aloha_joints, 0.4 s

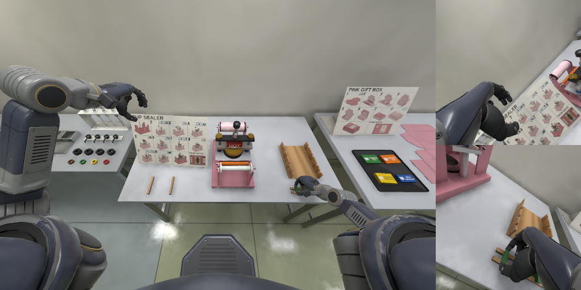R joints 100 58 -123 80 72 -20 -8, 392 -417 766, 0 11 -99, 100 -3 0, 15, tips 15 25 124, 15 67 125, 6 44 68, -10 40 60, -21 39 54. L joints 64 67 -49 112 64 -85 13, 502 270 1191, 25 -7 -97, -93 26 -26, 44, tips 15 -17 124, 24 -76 125, 6 -76 125, -10 -40 66, -21 -40 59. Torso joints 655. Base. Head 0 52. Camera 107 0 1509, 61 0 -79, 0 -100 0
[1.120, 1.174, -0.848, 1.947, 1.121, -1.483, 0.229, 0.46, 0.015, -0.017, 0.124, 0.024, -0.076, 0.125, 0.006, -0.076, 0.125, -0.010, -0.040, 0.066, -0.021, -0.040, 0.059, 1.741, 1.015, -2.143, 1.391, 1.248, -0.351, -0.137, 0.16, 0.015, 0.025, 0.124, 0.015, 0.067, 0.125, 0.006, 0.044, 0.068, -0.010, 0.040, 0.060, -0.021, 0.039, 0.054, 0.655, 0.000, 0.000, 0.000, 0.000, 0.908]

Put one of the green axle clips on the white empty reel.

[1.121, 1.174, -0.848, 1.947, 1.122, -1.483, 0.229, 0.46, 0.015, -0.017, 0.124, 0.023, -0.076, 0.125, 0.006, -0.076, 0.125, -0.010, -0.040, 0.066, -0.021, -0.040, 0.060, 1.779, 1.099, -2.103, 1.534, 1.188, -0.437, -0.021, 0.01, 0.016, 0.037, 0.122, 0.017, 0.055, 0.123, 0.006, 0.044, 0.064, -0.010, 0.041, 0.057, -0.021, 0.040, 0.052, 0.655, 0.000, 0.000, 0.000, -0.003, 0.906]
